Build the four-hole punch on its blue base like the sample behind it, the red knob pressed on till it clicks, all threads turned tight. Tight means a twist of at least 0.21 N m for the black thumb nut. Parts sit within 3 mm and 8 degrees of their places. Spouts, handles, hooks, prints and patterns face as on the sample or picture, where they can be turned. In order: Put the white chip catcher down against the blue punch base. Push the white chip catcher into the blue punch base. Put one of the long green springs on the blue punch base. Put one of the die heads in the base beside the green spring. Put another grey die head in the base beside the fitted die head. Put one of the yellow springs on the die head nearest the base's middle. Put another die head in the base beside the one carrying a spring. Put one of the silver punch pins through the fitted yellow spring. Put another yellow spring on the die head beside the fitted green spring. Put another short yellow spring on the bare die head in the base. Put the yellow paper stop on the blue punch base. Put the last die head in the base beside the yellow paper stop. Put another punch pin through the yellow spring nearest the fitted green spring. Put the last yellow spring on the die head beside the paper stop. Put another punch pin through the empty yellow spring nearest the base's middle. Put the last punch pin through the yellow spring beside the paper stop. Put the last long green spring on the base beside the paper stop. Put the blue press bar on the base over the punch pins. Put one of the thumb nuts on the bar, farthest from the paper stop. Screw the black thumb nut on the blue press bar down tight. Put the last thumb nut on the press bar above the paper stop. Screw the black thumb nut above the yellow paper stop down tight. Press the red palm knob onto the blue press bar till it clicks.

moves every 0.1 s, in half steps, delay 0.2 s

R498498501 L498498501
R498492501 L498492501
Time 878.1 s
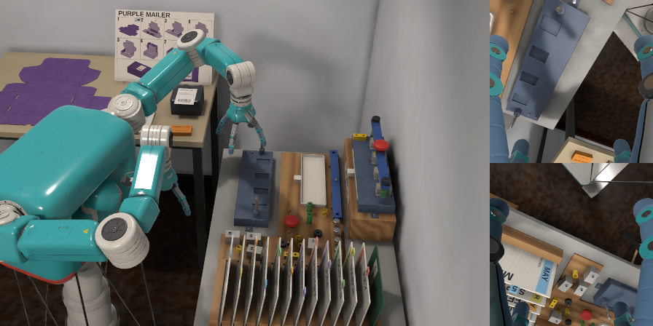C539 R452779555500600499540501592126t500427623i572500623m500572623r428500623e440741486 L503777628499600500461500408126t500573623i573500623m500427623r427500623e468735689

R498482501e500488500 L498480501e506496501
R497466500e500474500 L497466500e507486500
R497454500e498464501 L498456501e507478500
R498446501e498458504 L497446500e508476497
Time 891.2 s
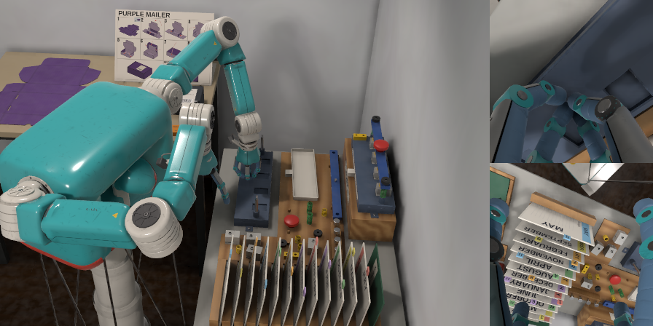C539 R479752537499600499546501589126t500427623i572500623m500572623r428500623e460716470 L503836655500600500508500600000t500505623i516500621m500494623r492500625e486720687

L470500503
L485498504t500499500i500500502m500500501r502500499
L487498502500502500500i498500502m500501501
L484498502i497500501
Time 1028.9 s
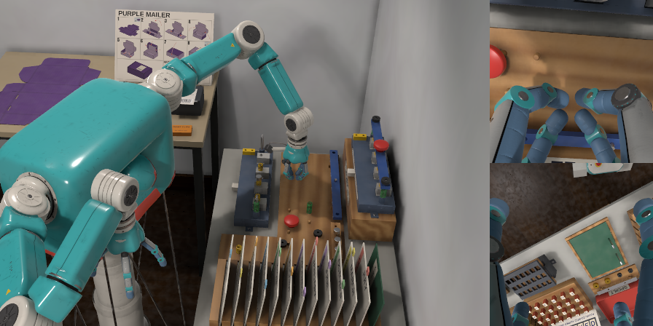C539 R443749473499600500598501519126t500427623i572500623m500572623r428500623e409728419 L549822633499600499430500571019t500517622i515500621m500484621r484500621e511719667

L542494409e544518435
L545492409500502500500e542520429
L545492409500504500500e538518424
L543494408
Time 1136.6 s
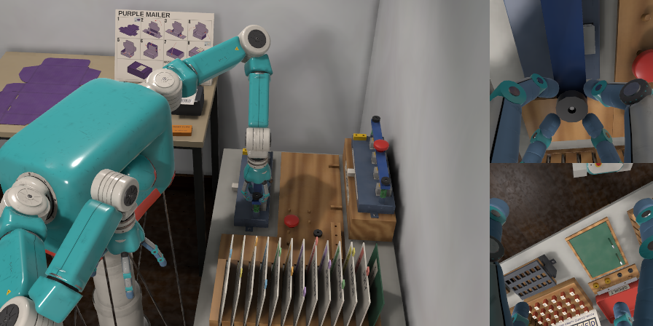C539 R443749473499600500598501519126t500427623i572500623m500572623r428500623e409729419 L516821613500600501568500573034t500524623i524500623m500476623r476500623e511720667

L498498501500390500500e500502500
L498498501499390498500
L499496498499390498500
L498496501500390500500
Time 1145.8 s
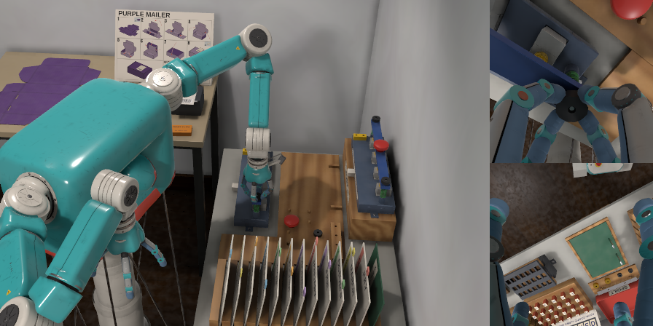C539 R443749473499600500598501519126t500427623i572500623m500572623r428500623e409729419 L516821613500600501590501457020t500516622i514500621m500483623r480500623e512717665

Li475498482m498533476r535498475
Li474498482m498533476r535498475
L495496496498510501500i474498482m498533476r535498475
L495496496500546500500i474498482m498533477r535498476
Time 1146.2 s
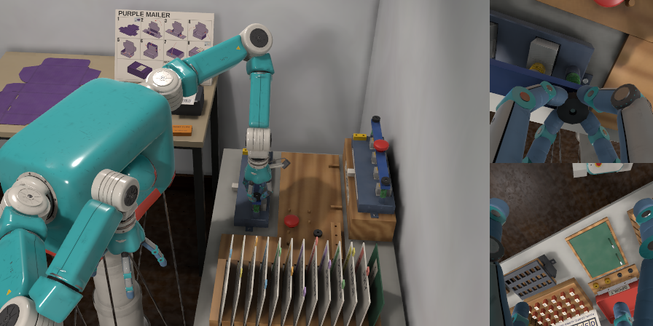C539 R444749473499600500598501519126t500427623i572500623m500572623r428500623e409729419 L516821613500600501585501448020t500516622i514500621m500483623r481500623e512717664

L496496498500584500500i473498481m498533476r533498477
L497498500501604502500i472498480m498533476r532498477
L498498501501602502500i470498480m498532477r531498478
L498498501500566500500i470498479m498532476r531498478
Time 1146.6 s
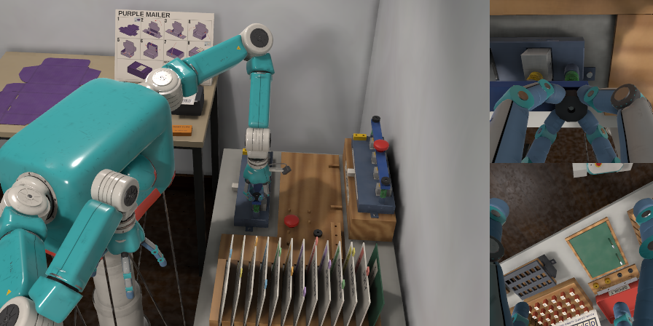C539 R443749473499600500598501519126t500427623i572500623m500572623r428500623e409729419 L516821613500600501548501412020t500517623i517500622m500483623r483500622e513716663

Li469498478m498533476r531498478
L504498499i466498477m498531478r527498481
Li466498477m499530479r526498482
Lt500481489i472499484m499523485r520499487
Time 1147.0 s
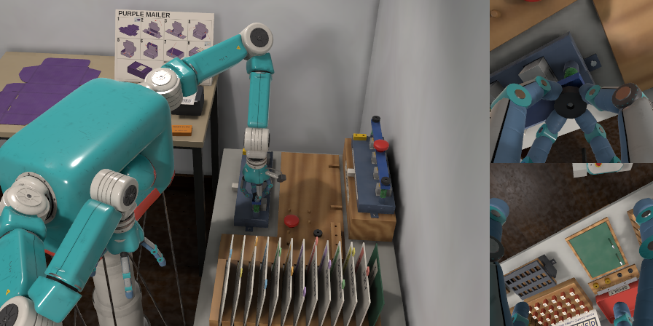C539 R443749473499600500598501519126t500427623i572500623m500572623r428500623e409729419 L515821613500600501523501403020t500518623i520500623m500485622r486500621e513715663

Lt500493497i490499496m500509496r507499496
Lt500501500i501500500m500499500r499500500
Lt500502500i502500500m500498500r498500500
Lt500503500i503500500m500498500r498500500
Lt500504500i504500500m500498499r498500500
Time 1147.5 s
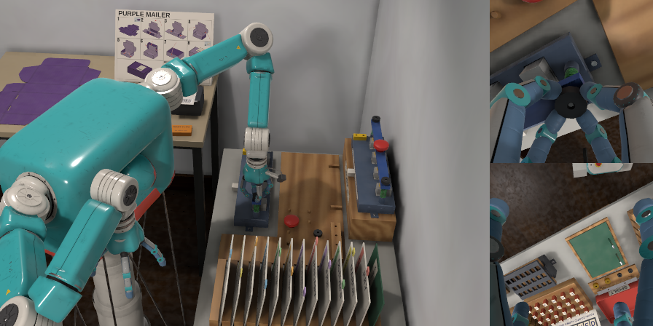C539 R443749473499600500598501519126t500427623i572500623m500572623r428500623e409729419 L515821613500600501522501402025t500520623i522500624m500482623r483500622e513715663

Lt500504500m500494500r494500501
Lm500493500r492500501
Lm500495501
Lr497500501
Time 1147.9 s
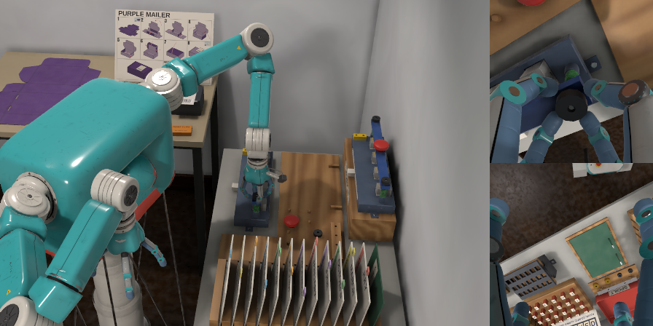C539 R443749473499600500598501519126t500427623i572500623m500572623r428500623e409729419 L516821613500600501521501402034t500525623i525500624m500477623r478500623e513715663

hold
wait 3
L498494501
L498484501
L500472500
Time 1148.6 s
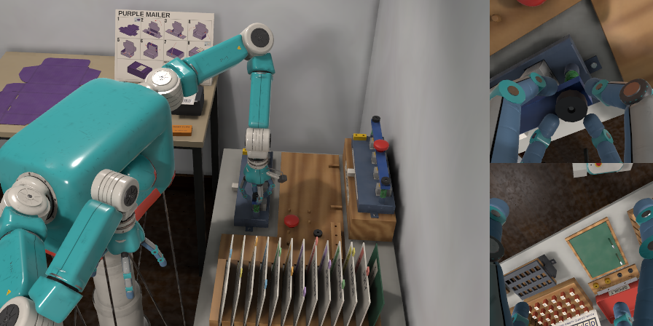C539 R443749473499600500598501519126t500427623i572500623m500572623r428500623e409729419 L516821613500600501521501402037t500525623i526500624m500474623r475500624e513715663

L506462498500490500500
L515462496500480500500
L524478492500472500500e501486494
L528496491500466500500
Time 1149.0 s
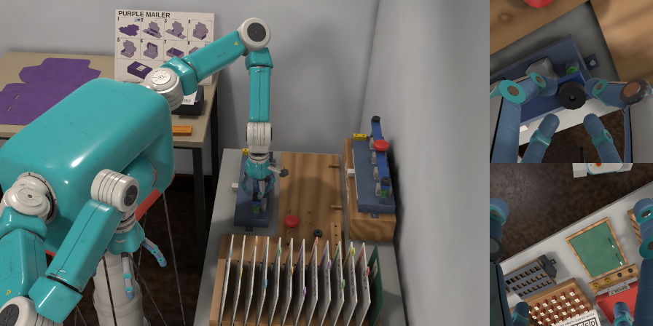C539 R443749473499600500598501519126t500427623i572500623m500572623r428500623e409729419 L517814612500600501529501404037t500525623i526500624m500474623r475500624e510712665

L530506490500462500500
L530508490500462500500
L530508490500464500500
L528510491500464500500
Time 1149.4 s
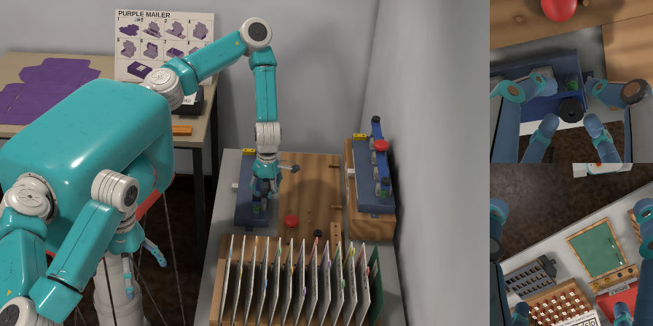C539 R443749473499600500598501519126t500427623i572500623m500572623r428500623e409729419 L524815610500600501553501415037t500525623i526500624m500474623r475500624e513712662

L528510491499462498500
L530508490499462498500
L530508490500464500500
L528508491500464500500
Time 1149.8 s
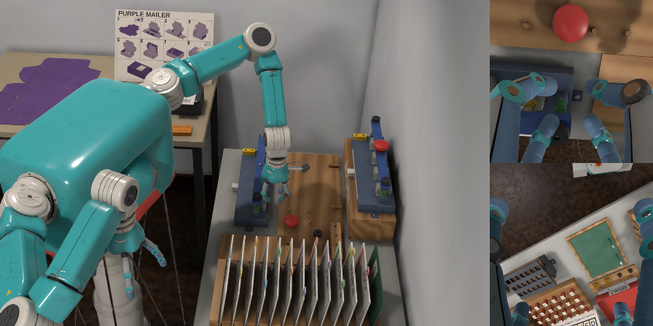C539 R443749473499600500598501519126t500427623i572500623m500572623r428500623e409729419 L531817608500600501575501434037t500525623i526500624m500474623r475500624e516714659

L528508491500464500500e513506480
L530510490500464500500e515508476
L530510490499464498500e513512480
L528508491499462498500e511512482
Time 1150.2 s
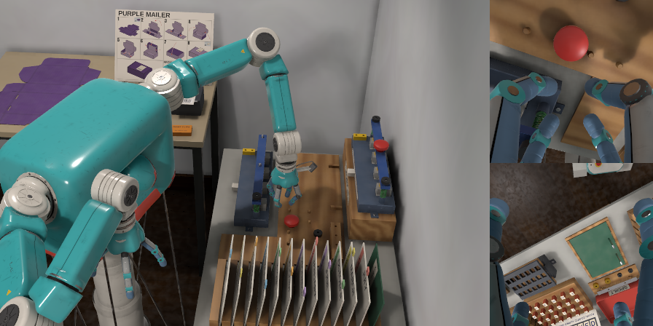C539 R443749473499600500598501519126t500427623i572500623m500572623r428500623e409729419 L538820606499600501591501457037t500525623i526500624m500474623r475500624e519716654

L528508491500462500500
L528508491500464500500
L530508490500464500500
L530508490500464500500
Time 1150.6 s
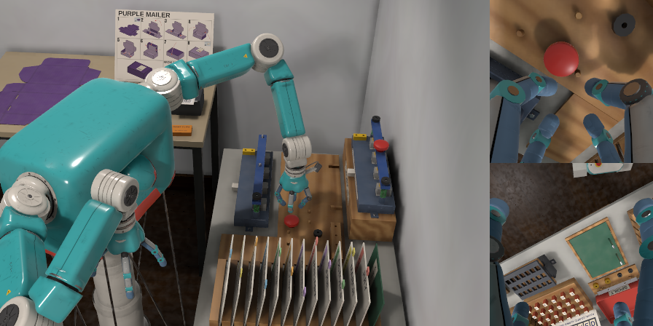C539 R443749473499600500598501519126t500427623i572500623m500572623r428500623e409729419 L544822603499600500599501485037t500525623i526500624m500474623r475500624e521719650

L528510491500462500500
L528508491499464498500
L528508491499464498500
L528508491500464500500e511512474
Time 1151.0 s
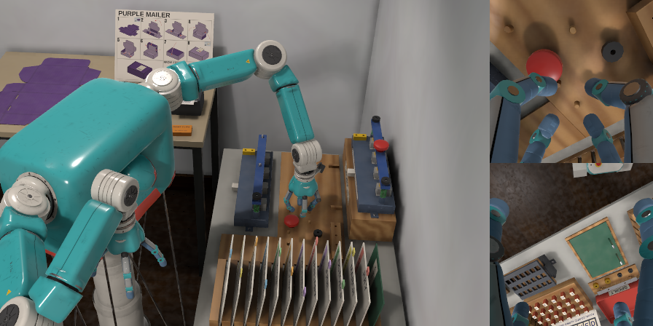C539 R443749473499600500598501519126t500427623i572500623m500572623r428500623e409729419 L551825601499600500599501513037t500525623i526500624m500474623r475500624e523722646

L530508490500462500500
L530508490500464500500
L528510491500464500500
L528508491499464498500
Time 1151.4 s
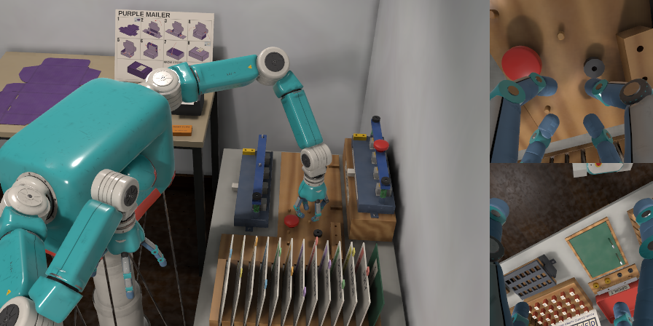C539 R443749473499600500598501519126t500427623i572500623m500572623r428500623e409729419 L558827599499600500591501541037t500525623i526500624m500474623r475500624e525725642

L526508491502468499500
L521504494502472499500
L510502497500484500500
hold
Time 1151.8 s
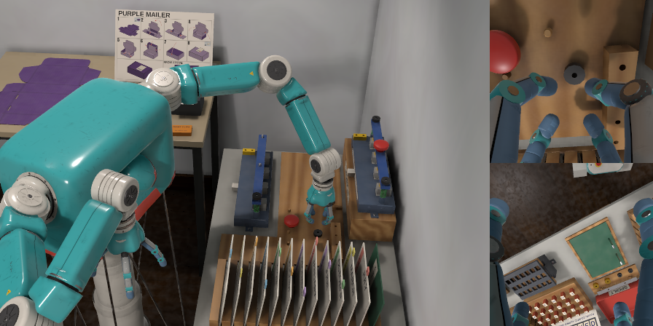C539 R443749473499600500598501519126t500427623i572500623m500572623r428500623e409729419 L564830597499600500578500562037t500525623i526500624m500474623r475500624e526729637

hold
hold
L498506501
L498518501499500498500
L497538502e504522485
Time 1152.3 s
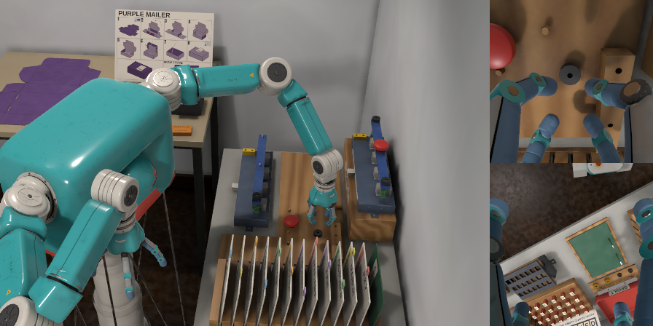C539 R443749473499600500598501519126t500427623i572500623m500572623r428500623e409729419 L564830597499600500577501564037t500525623i526500624m500474623r475500624e527730637

L494550502500500497500
L496550501
L498542501t500495500i495500500m500505500r505500500
L498532501i494500500m500506500r506500500
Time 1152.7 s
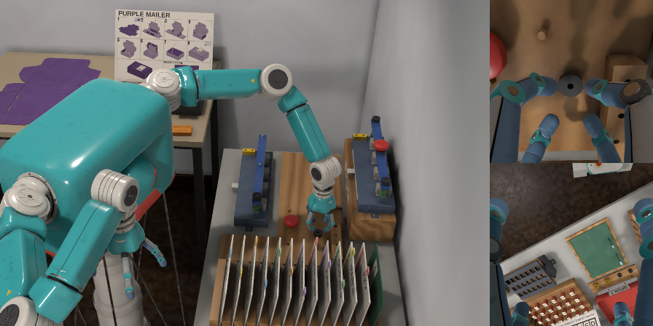C539 R443749473499600500598501519126t500427623i572500623m500572623r428500623e409729419 L564840597500600500577500564037t500525623i526500624m500474623r475500624e527736634

L498518501t500495500i494500500m500506500r506500500
L498506501t500495500i494500500m500506500r506500500
Lt500495500i494500500m500506500r506500500
L498498501t500497499i495500498m500505498r505500498
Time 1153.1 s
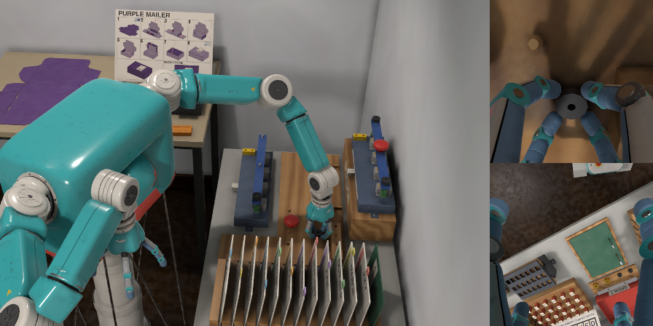C539 R443749473499600500598501519126t500427623i572500623m500572623r428500623e409729419 L564846597501600500577500564027t500520623i520500624m500480624r480500624e527740632

Lt500491495i486500492m500514492r514500492
Lt500485491i477500486m500523486r523500486
Lt500483490i475500485m500524485r524500485
Lt500484491i477500486m500523486r523500486
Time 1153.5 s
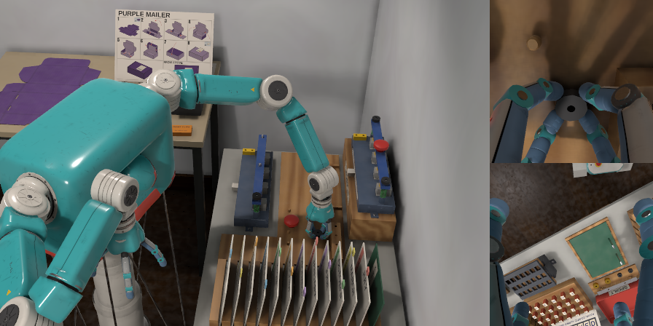C539 R443749473499600500598501519126t500427623i572500623m500572623r428500623e409729419 L564846597501600500577500564022t500518623i518500623m500482623r482500623e527740632

Lm500523487
Lr523500487
L500486500i477500487
L498472504
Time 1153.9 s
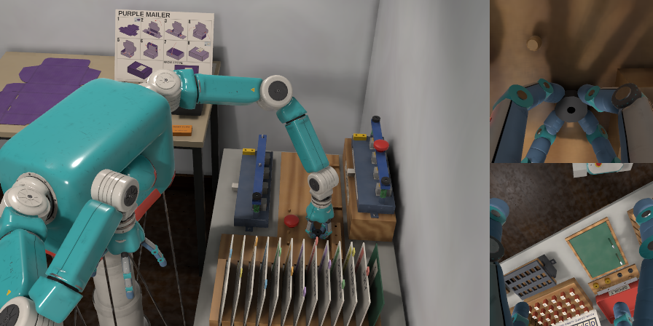C539 R443749473499600500598501519126t500427623i572500623m500572623r428500623e409729419 L564846597501600500577499564021t500517622i517500623m500483622r483500623e527740632

L492462516500490500500
L484460532500480500500
L480464547500474500500
L476474558498468501500e488464547
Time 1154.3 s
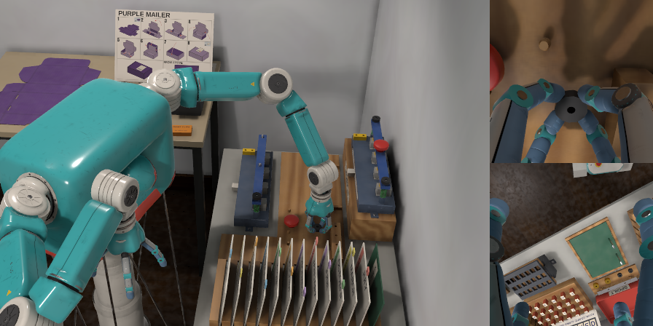C539 R443749473499600500598501519126t500427623i572500623m500572623r428500623e409729419 L562839601501600500572499569021t500517622i517500623m500483622r483500623e526734638

L474478562498464501500e484466545
L473476560500464500500
L474476559500466500500
L476478561500466500500
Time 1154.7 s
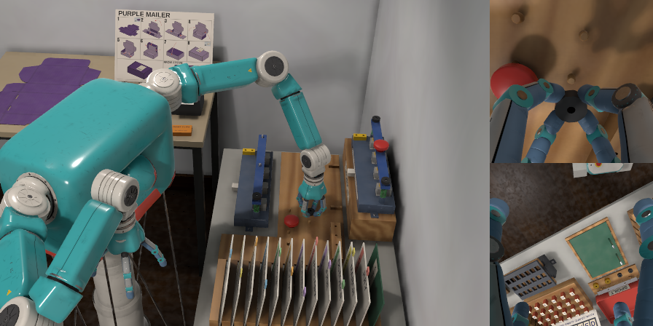C539 R443749473499600500598501519126t500427623i572500623m500572623r428500623e409729419 L557834614501600500552500585021t500517622i517500623m500483622r483500623e523726648

L474478562501464502500
L474476559501464502500
L474476559500466500500
L473478560500466500500
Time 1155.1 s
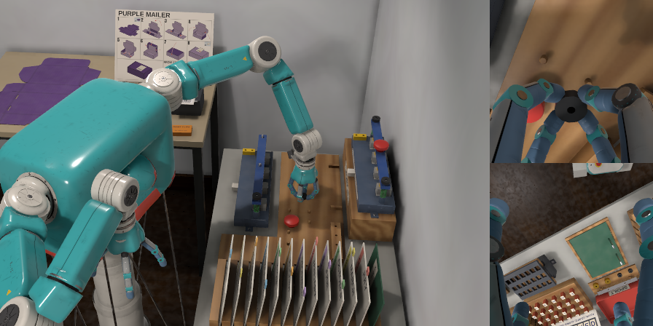C539 R443749473499600500598501519126t500427623i572500623m500572623r428500623e409729419 L551830627500600500527500596021t500517622i517500623m500483622r483500623e517721659

L474478562500464500500
L474478562500464500500
L474478562500466500500
L474476562500466500500
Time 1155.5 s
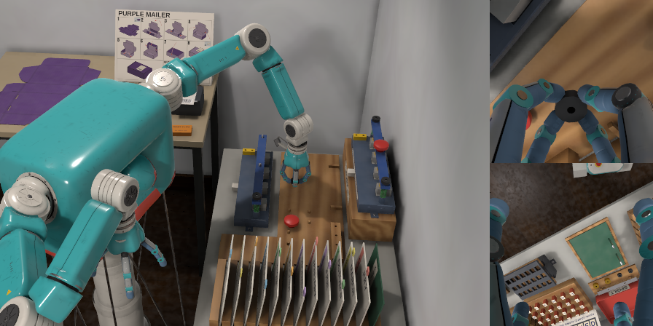C539 R443749473499600500598501519126t500427623i572500623m500572623r428500623e409729419 L546825640500600500500500600021t500517622i517500623m500483622r483500623e508716669

L474476562500464500500
L473478560500464500500
L473478560501466502500
L474478559500466503500
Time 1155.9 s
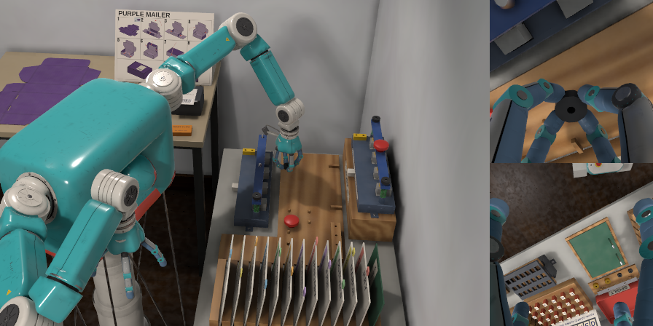C539 R443749473499600500598501519126t500427623i572500623m500572623r428500623e409729419 L540820654500600501473500596021t500517622i517500623m500483622r483500623e498713678

L474478559500464500500
L473478560500464500500
L473478560500466500500
L476478561500466500500
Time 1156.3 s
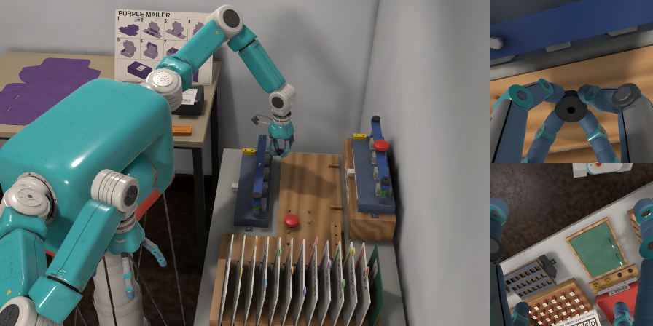C539 R443749473499600500598501519126t500427623i572500623m500572623r428500623e409729419 L534816667499600501448499585021t500517622i517500623m500483622r483500623e487710684

L474476562500464500500
L473476560500464500500
L473478560500466500500
L474480559500466500500
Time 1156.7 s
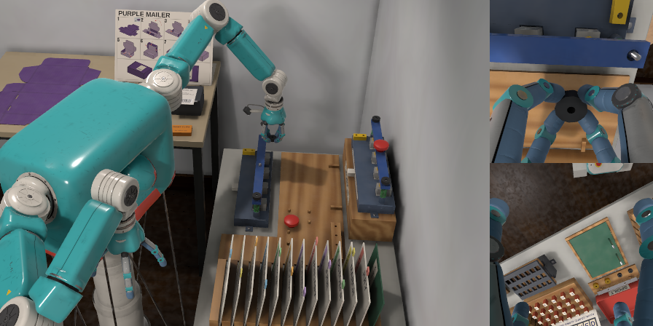C539 R443749473499600500598501519126t500427623i572500623m500572623r428500623e409729419 L529811680499600500427499568021t500517622i517500623m500483622r483500623e477708689

L476482555500466500500
L478488551500470500500
L487504532500482500500
L495514514
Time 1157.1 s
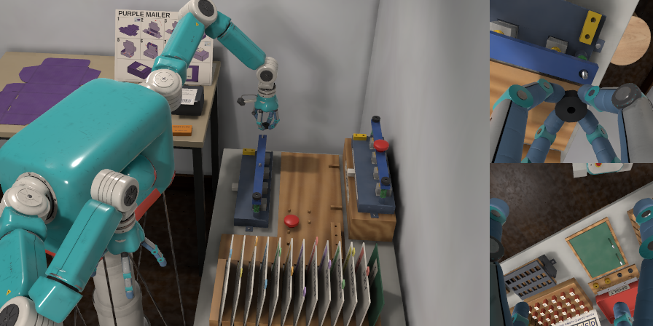C539 R443749473499600500598501519126t500427623i572500623m500572623r428500623e409729419 L524808693499600500412499548021t500517622i517500623m500483622r483500623e470706690

L498512501
hold
hold
hold
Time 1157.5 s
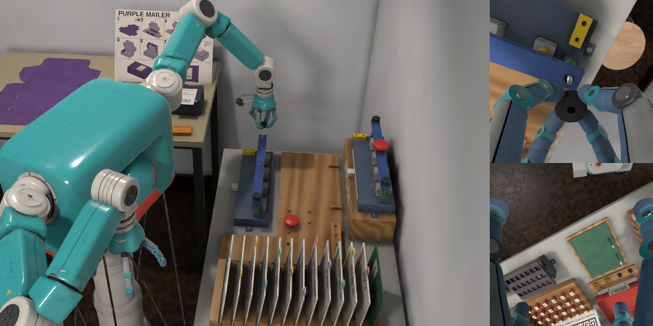C539 R443749473499600500598501519126t500427623i572500623m500572623r428500623e409729419 L523811694499600500411499546021t500517622i517500623m500483622r483500623e471707690

L500504500
L499512498
L497516500
L497516500e520496493
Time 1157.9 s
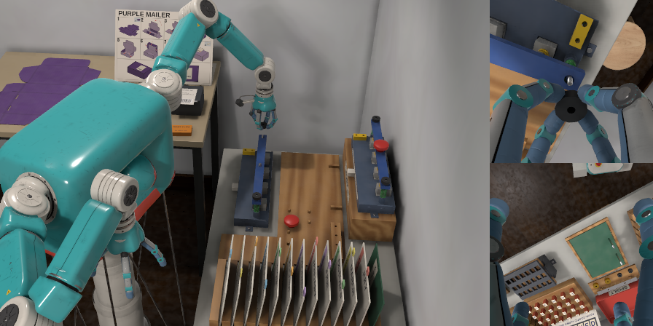C539 R443749473499600500598501519126t500427623i572500623m500572623r428500623e409729419 L523812694499600500411499546021t500517622i517500623m500483622r483500623e472707690

L496518498
L496518498
L499516498
L500514500
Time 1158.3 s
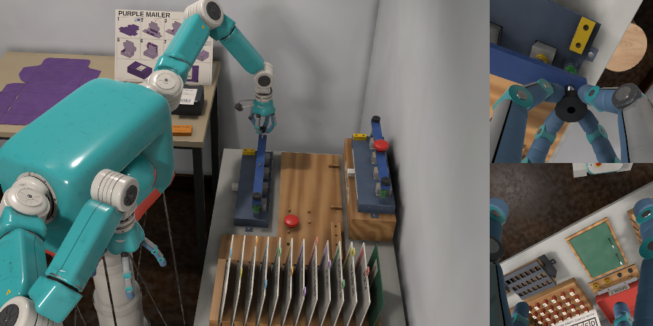C539 R443749473499600500598501519126t500427623i572500623m500572623r428500623e409729419 L522816694499600500411499546021t500517622i517500623m500483622r483500623e476707689

L498514501
L498512501
hold
hold
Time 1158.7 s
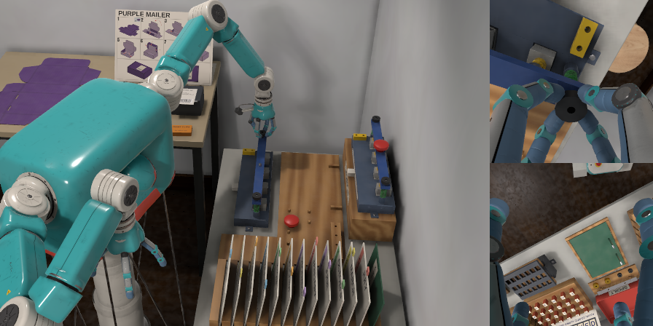C539 R443749473499600500598501519126t500427623i572500623m500572623r428500623e409729419 L522820694500600500411499546021t500517622i517500622m500483622r483500623e479709688

hold
L498498501501540502500
L500498500501580502500
L498500501500594500500i478500488m500522488r522500488
L498498501500596500500
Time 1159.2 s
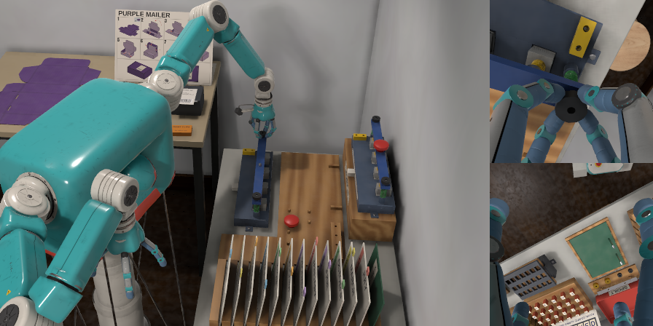C539 R443749473499600500598501519126t500427623i572500623m500572623r428500623e409729419 L522820694499600501422499563021t500517622i517500622m500483622r483500623e479709688

L498498501500596500500
L500500500498596501500
L499498498498596501500
L499498498500598500500
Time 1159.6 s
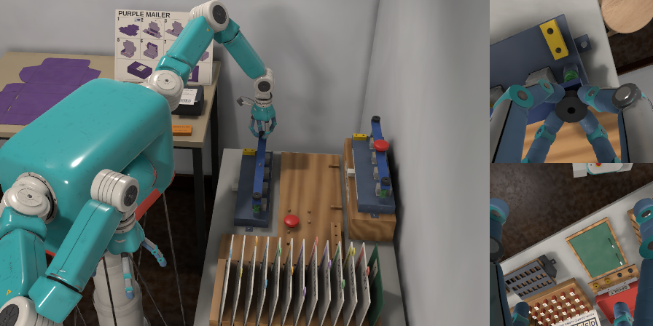C539 R443749473499600500598501519126t500427623i572500623m500572623r428500623e409729419 L522820694500600501484499599021t500517622i517500622m500483623r483500623e479709688

L499500498500596500500t500485492i479500489
L499498498501596502500
L497498500501596502500
L497500500498596501500
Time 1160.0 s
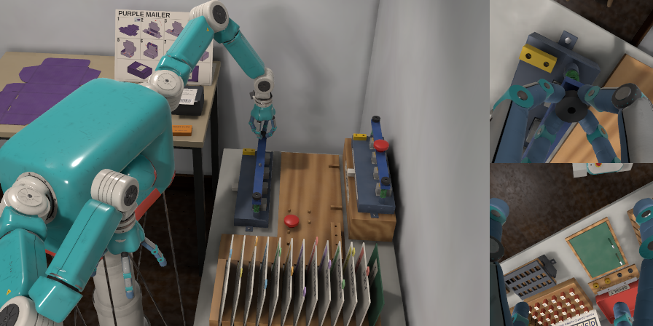C539 R443749473499600500598501519126t500427623i572500623m500572623r428500623e409729419 L522820694500600501554500584021t500517622i517500623m500483622r483500623e479708688

L497500500498596501500
L497500500500590500500t500489494i484500492m500516492r517500491
L497500500500558500500t500496499i494500498m500506498r506500498
Lt500501500i501500500m500499500r499500500
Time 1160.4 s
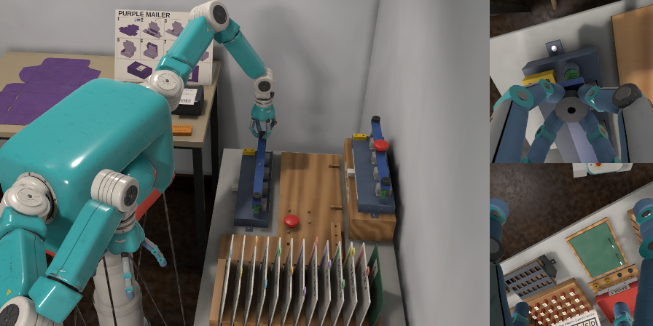C539 R443749473499600500598501519126t500427623i572500623m500572623r428500623e409729419 L522820694500600501596500527021t500517622i517500623m500483622r483500623e479708688

L497500500500504500500t500502500i502500500m500498500r498500500
Lt500503500i503500500m500497500r497500500
Lt500503500i503500500m500496500r496500500
L500498500
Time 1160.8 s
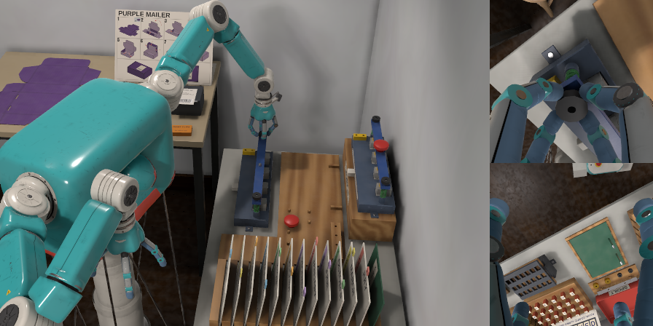C539 R443749473499600500598501519126t500427623i572500623m500572623r428500623e409729419 L522820694500600501600500510026t500520623i519500623m500481623r480500623e479708688

Lr498500500
L500496500500492500500t500501500i502500500r498500500
L500498500500454500500t500501500i502500500m500499500
L500498500500412500500t500501500m500499500
